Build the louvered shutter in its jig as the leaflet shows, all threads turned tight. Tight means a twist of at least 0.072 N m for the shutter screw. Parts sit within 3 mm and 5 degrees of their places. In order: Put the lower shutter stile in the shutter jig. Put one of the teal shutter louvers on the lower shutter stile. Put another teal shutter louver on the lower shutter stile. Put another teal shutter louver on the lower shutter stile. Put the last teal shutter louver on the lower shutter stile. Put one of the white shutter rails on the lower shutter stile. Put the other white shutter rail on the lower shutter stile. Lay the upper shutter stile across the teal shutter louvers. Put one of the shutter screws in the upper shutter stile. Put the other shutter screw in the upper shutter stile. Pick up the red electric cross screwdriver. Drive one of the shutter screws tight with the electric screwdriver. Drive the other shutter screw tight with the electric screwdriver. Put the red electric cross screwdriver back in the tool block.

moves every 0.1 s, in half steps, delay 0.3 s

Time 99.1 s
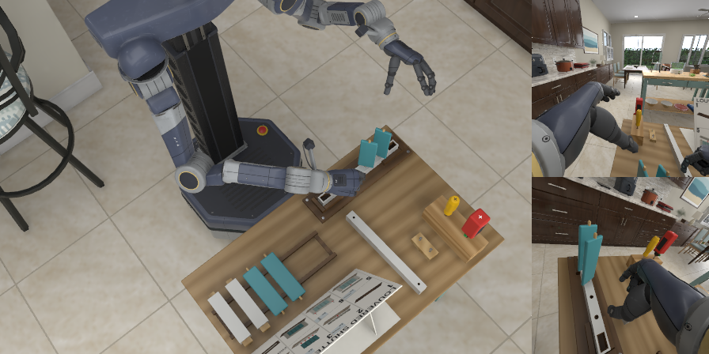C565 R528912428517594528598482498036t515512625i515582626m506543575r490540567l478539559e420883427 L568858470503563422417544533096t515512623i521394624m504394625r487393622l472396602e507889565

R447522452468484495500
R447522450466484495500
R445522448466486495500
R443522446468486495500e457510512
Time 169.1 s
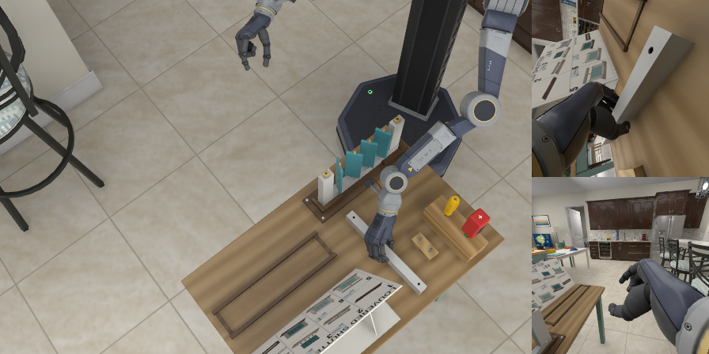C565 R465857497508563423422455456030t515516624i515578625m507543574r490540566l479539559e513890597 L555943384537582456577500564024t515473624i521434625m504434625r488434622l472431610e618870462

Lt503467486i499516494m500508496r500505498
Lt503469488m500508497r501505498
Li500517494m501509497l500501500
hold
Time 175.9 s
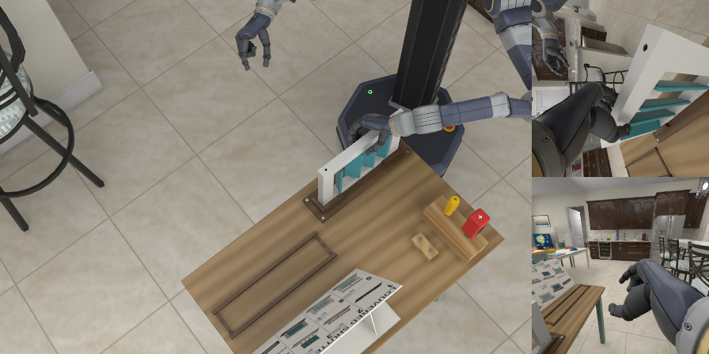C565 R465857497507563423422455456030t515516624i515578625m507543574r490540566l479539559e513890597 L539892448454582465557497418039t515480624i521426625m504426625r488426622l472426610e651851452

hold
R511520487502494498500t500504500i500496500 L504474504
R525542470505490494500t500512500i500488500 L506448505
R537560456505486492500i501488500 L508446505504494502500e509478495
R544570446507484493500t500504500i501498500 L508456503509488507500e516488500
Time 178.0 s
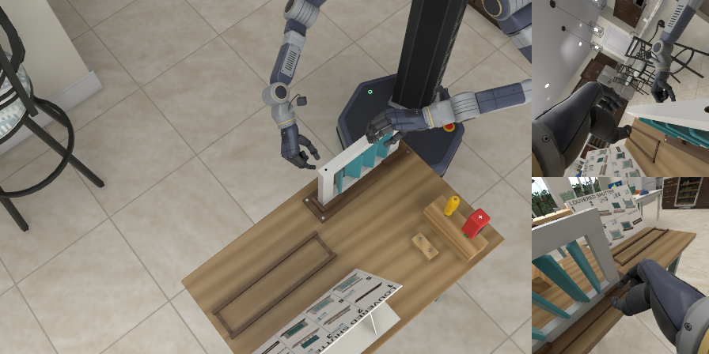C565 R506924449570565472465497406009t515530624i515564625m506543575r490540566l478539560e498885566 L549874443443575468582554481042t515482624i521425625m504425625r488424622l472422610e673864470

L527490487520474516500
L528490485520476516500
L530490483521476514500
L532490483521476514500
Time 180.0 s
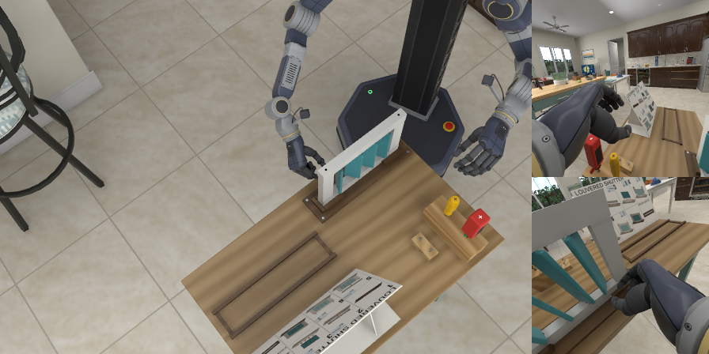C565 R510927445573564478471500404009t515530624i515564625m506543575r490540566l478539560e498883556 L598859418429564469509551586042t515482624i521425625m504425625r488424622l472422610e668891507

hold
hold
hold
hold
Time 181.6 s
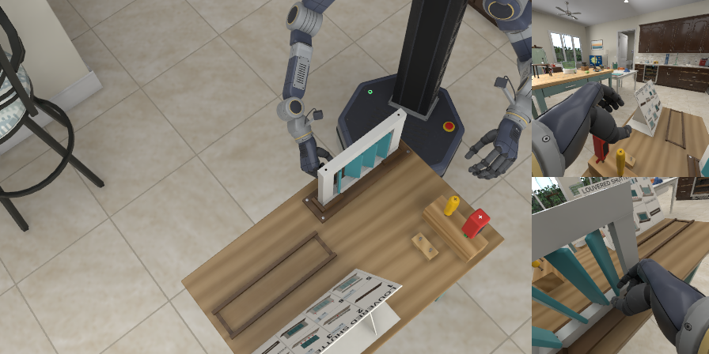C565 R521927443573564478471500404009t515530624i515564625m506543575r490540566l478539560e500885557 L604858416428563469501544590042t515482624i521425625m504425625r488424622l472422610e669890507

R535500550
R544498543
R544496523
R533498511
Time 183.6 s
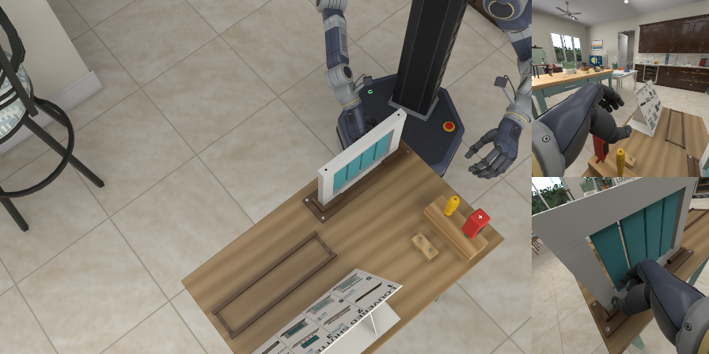C565 R557927470573564477471500404009t515530624i515564625m506544575r490540566l478539560e523897585 L604858416428563469501544590042t515482624i521425625m504425625r488424622l472422610e669890506

R493498509
hold
hold
hold
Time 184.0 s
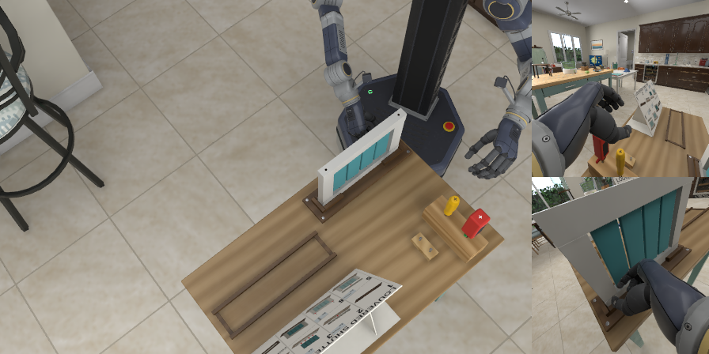C565 R556927473573564478471500404009t515530624i515564625m506544575r490540566l478539560e519895588 L604858416428563469501544590042t515482624i521425625m504425625r488424622l472422610e669890506

Lt500502501i500496501m500503499
Lt500511502i499487502m500516489r500510496l501505499
Lt500521501i496478500m501530470r501528480l505524491
Lt500523499i495479498m502526459r502533460l507537473
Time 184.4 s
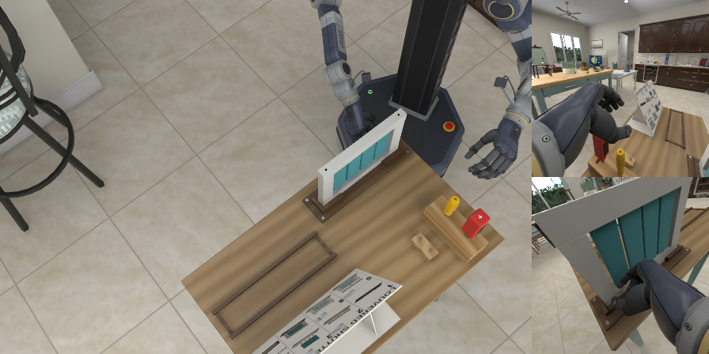C565 R556927474573564478471500404009t515530624i515564625m506544575r490540566l478539560e519895588 L604858416428563469501544590042t515482624i521425625m504425625r488424622l472422610e669890506

Lt500520497i496483496m502514464r502521454l505531457
Lm501504482r501509469l502514464
Lm500502493r501502488l500502478
Lm500500496r500500497l500499492
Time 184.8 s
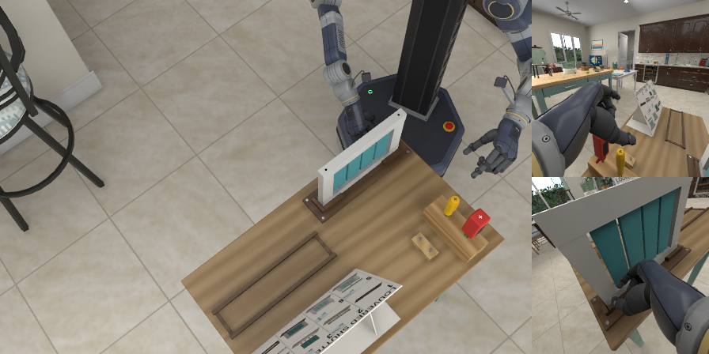C565 R556927474573564478471500404009t515530624i515564625m506544575r490540566l478539560e519895588 L604858416428563469501544590061t515504625i516401626m505455589r489457591l478455592e669890506

Lr500500498l500499496
Lr500499496
Lr500500498
Lr500500498
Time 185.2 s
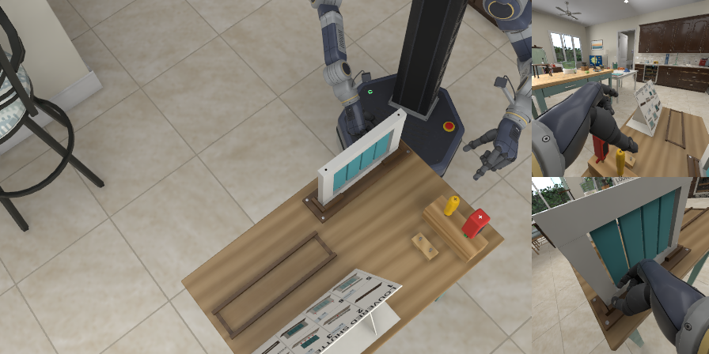C565 R556927474573564478471500404009t515530624i515564625m506544575r490540566l478539560e519895588 L604858416428563469501544590072t515512623i515395623m506457575r490460570l478461561e669890506

Lr500500499
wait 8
R478492516 L492516497507492491500t500487501i499515502
R453482531500502500500 L483536490516484482500t501483500i500519496
R436464532501512508500e480482540 L468554479518480480500t500485497i500517493
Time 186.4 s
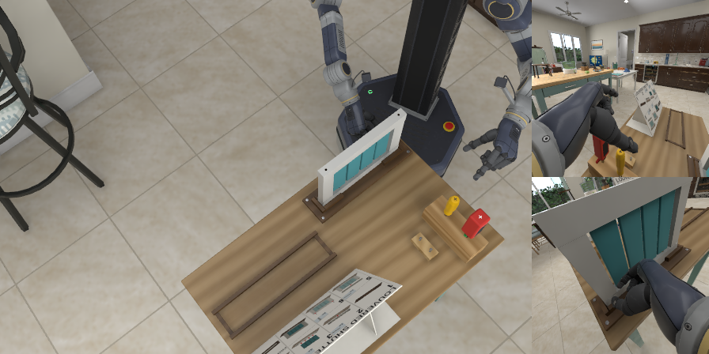C565 R556927474573564478471500404009t515530624i515564625m506544575r490540566l478539560e519895588 L604858416428563469501544590072t515512623i515395623m506456574r490460567l478461560e669890506

R433446525502522516500e490484537 L457568465518478478500t500489491i501514483
R434428515504526519500e491488525 L450574457520476478500t500488484i501511487
R437418508502524518500 L449574451520476478500t501489486i501510492
R436414501500522516500 L449574447518476478500t501488491i501510498
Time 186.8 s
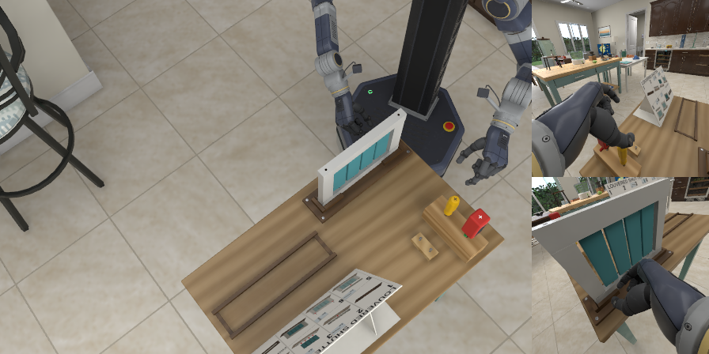C565 R545921479569567473465499406009t515530624i515564625m506543575r490540566l478539560e514892594 L599868412441574470495534594044t515495622i515415618m506456574r490460567l478461560e668889501

R434414501501522514500 L451574445518476478500t501489497i501511500e456470417
R433418503499522514500 L455574445520476480500t501488499i500505500e452464421
R433420505497522514500e505512468 L459574446520476480500t501493500i500502500e443464428
R431422509495520514500e493506471 L469578449518476480500t500501499i501504498m500500499r500500499l501500499e436466439
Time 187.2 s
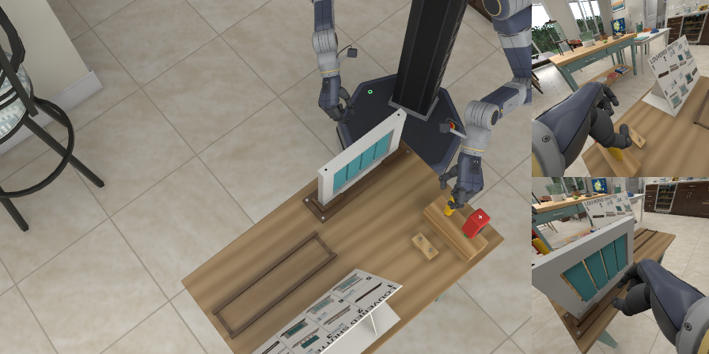C565 R530904479554576463449495414009t515530624i515564625m506543575r490540566l478539560e514891597 L589885400459587473482521596023t516481607i517430608m506456574r490460567l478461560e660886485

R426424513493520513500 L479582454518476480500t500504500i501503500m500499500l501500500e435468449
R424428518491520513500 L492586461520474482500t500499500i500502500m500500501
R421434522489518511500 L507590471520474482500m500500501
R419440526487518511500 L526594483518474484500t500496500
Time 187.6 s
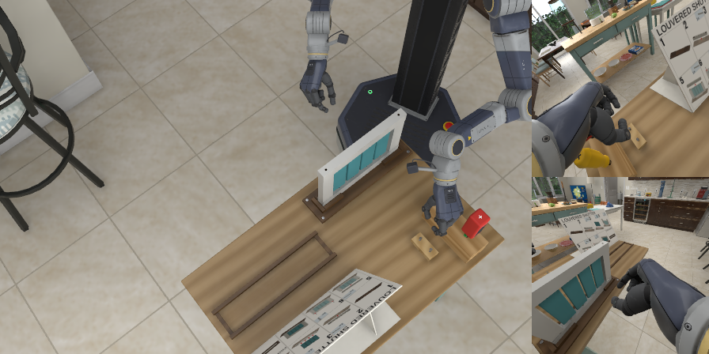C565 R514886480539579453436487424009t515530624i515564625m506543575r490540566l478539560e515893591 L581903388478596481467511594013t517474606i518435607m506457574r490460566l479461559e648878469

R416444532485518511500 L537594494516474486500t500496498i501505498m500500499r500500499l500500499
R416448536483516508500e495490530 L534580501513478487500t501491496i502510496m500500497r500500497l500500497
R414454539481514506500e501490532 L523562506511482489500t500499500i500501500m500500499r500500501l500501500
R411458543481512506500e507492531 L514534505507490495500i499495502m500500501r500500501l500500501
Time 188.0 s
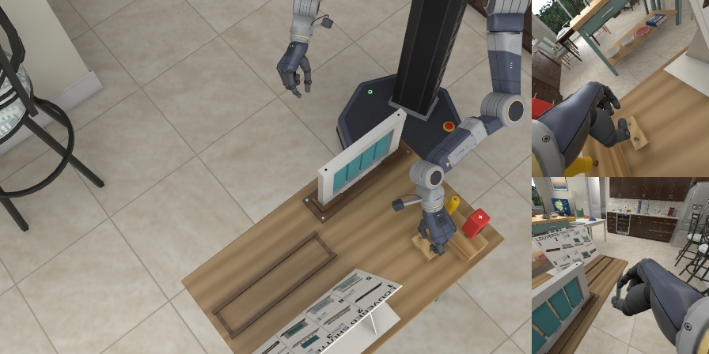C565 R495872484525578442428475436009t515530624i515564625m506543575r490540566l478539560e509890592 L584924383493600493450503587010t517471606i518436607m506456575r490460566l479461560e635874463

R415462546481512506500e509494527 L506510503502496498500
R430468539481512506500e514500520 Lt500502501
R449476531483510506500e517506510 L502498502
R474488517490506503500e512504503
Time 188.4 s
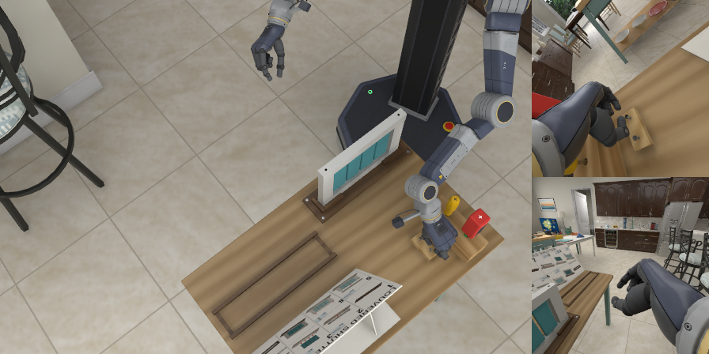C565 R475862493514570430423463448009t515530624i515564625m506543575r490540566l478539560e509888598 L589935383500600500441500581007t517469606i518438607m506457574r490460566l479461559e628873462

R493496505
hold
hold
hold
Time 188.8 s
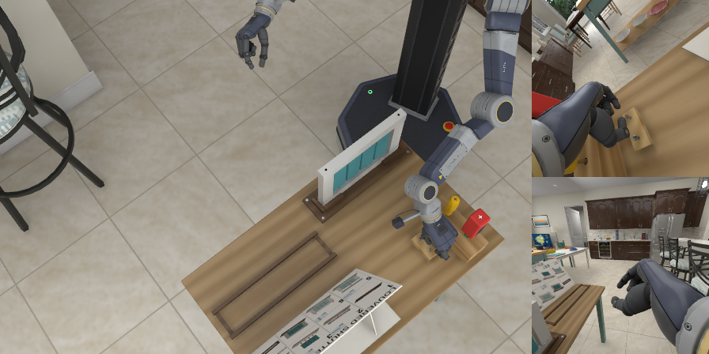C565 R465858498508563423422456456009t515530624i515564625m506543575r490540566l478539560e512888602 L589935384500600500441500581009t517470606i518436608m506456574r490460566l479461559e628873462

L502510502
L502522500
L502526500
L502520502
L502512502
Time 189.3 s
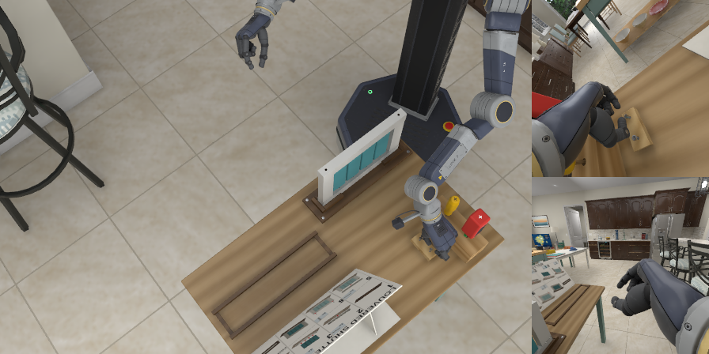C565 R465858498508563423422456456009t515530624i515564625m506543575r490540566l478539560e512888601 L589937384500600500441500581009t517470606i518436608m506456574r490460566l479461559e627873462

R502498502
L502498502
hold
Lt500496500i500504500
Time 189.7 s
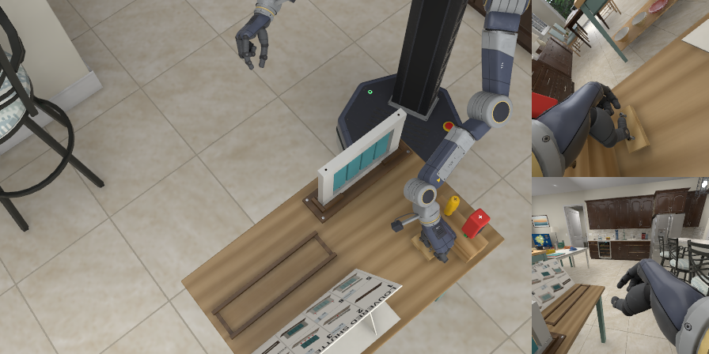C565 R465858497508563423422456456009t515530624i515564625m506543575r490540566l478539560e512888601 L589941383500600500441500581009t517470606i518436608m506456574r490460566l479461559e626873463

Lt500495500i500505500
Li501505500
Li501505500
Li501505500
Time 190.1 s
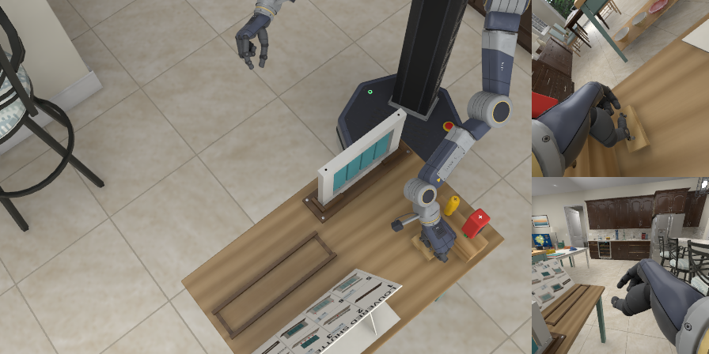C565 R465858497508563423422456456009t515530624i515564625m506543575r490540566l478539560e512888602 L589941383500600500441500581006t517468606i518437608m506456574r490460566l479461559e626873463

Lt500499500i500505500
Lt500498500i500505500
Lt500501500i500501500
Lt501499498i501502498m500500498r500500499l500500499
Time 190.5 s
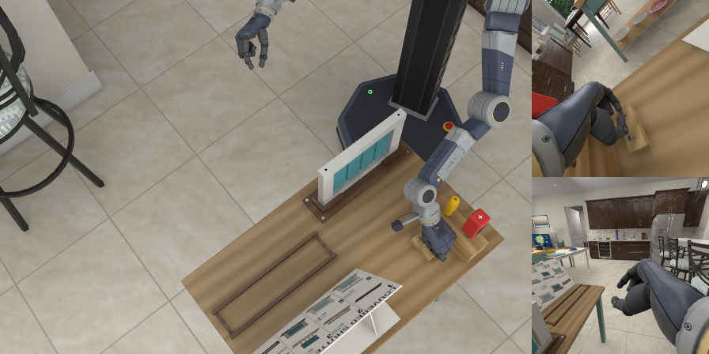C565 R465858497508563423422456456009t515530624i515564625m506543575r490540566l478539560e512888602 L589941383500600500441500581000t517465606i519444608m506456574r490460566l479461559e626873463

Lm500500497r500500497l500500497
Lt500496498i500503498m500500497
Li500503499m500500497r500500497
Lm500500497r500500497l501499498
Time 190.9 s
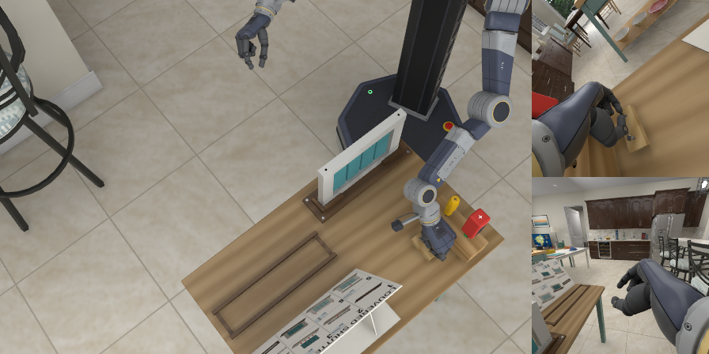C565 R465858497508563423422456456009t515530624i515564625m506544575r490540566l478539560e512888602 L589941383500600500441500581000t518465606i519446608m506456573r490460565l478461559e626873463

Lm500500497l501499498
Lt500497499m500500497r500499498l500499498
hold
L502492502
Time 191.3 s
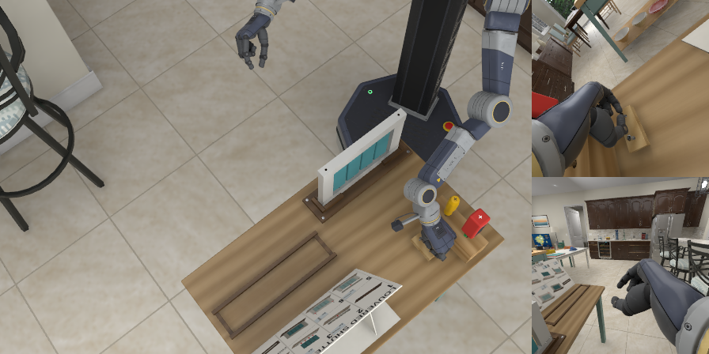C565 R465858497508563423422456456009t515530624i515564625m506543575r490540566l478539560e512888601 L589941383500600500441500581000t517465606i519446608m506456569r490460561l479460556e626873463

L502484502r500499499l500500499
L502478500
L502478500
L500476502
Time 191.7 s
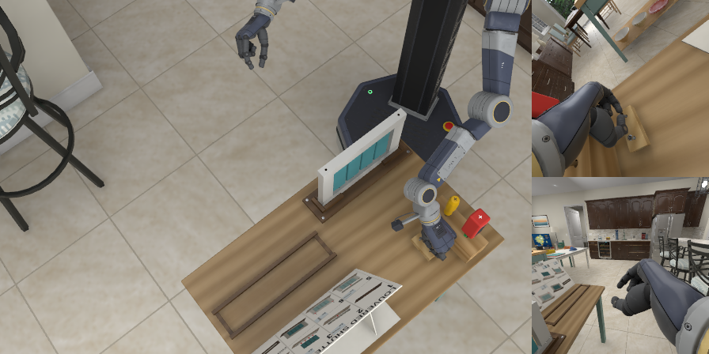C565 R465858497508563423422456456009t515530624i515564625m506544575r490540566l478539560e512888601 L589940384500600500441500581000t517465606i519446608m507456567r490459560l478459554e626873463

L500472502500504502500e513494493
L494452503498514504500e531498495
L487432509493522505500e540504500
L476420518491528505500
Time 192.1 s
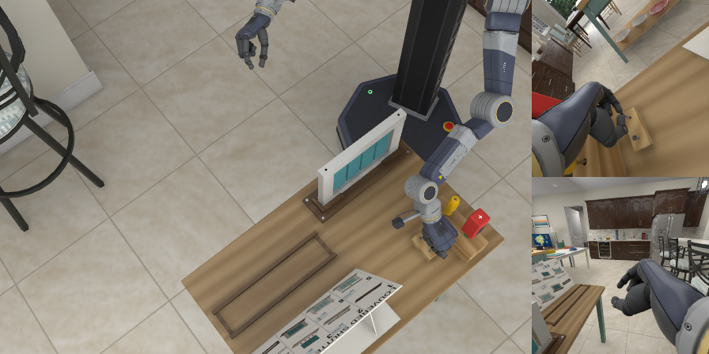C565 R465858497508563423422456456009t515530624i515564625m506544575r490540566l478539560e512888602 L589935384500600500441500581000t517465606i519446608m507456567r490458559l478459553e627873462

L465416527491532505500
L456422534491534505500
L454428540493534505500
L455434546493534505500e520500502
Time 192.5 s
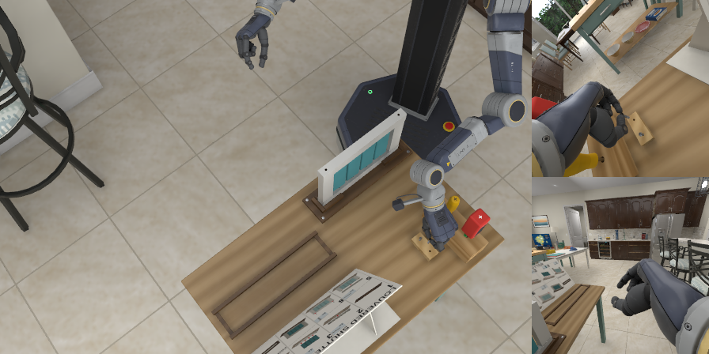C565 R465858497508563423422456456009t515530624i515564625m506543575r490540566l478539560e512888602 L584920386496600495457503590000t517465606i519446608m507456567r490458559l478459553e636873463

L460440552493534505500e522500502
L464444559494536503500
L470448561496536502500
L475452566498536500500
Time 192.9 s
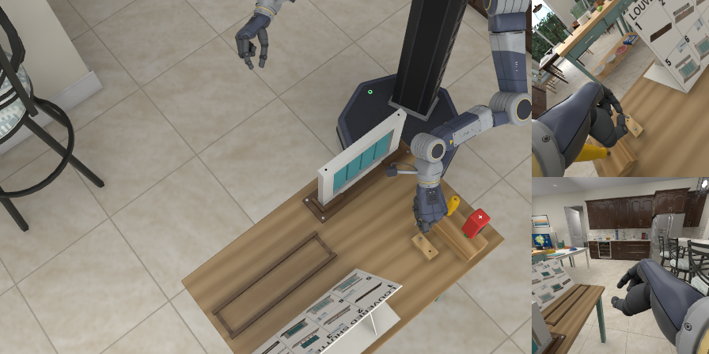C565 R465858497508563423422456456009t515530624i515564625m506543575r490540566l478539560e512888602 L574904395490599491481507598000t517465606i519446608m507456567r490458559l478459553e641874464

L479454570498536500500
L482456575498534500500e518496502
L486458577500534498500
L494460582501536494500
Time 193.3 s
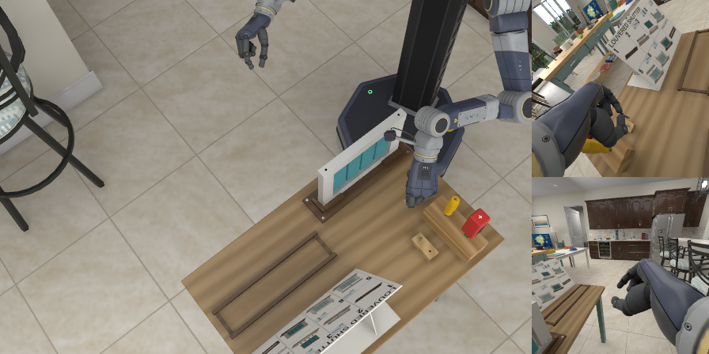C565 R465858497508563423422456456009t515530624i515564625m506544575r490540566l478539560e511888602 L567893409487599490509511599000t517465606i519446608m507456567r490458559l478459553e645875465

L497464586501536494500
L499466590503534492500e507490493
L500466595503534492500e503484486
L504468597503534490500
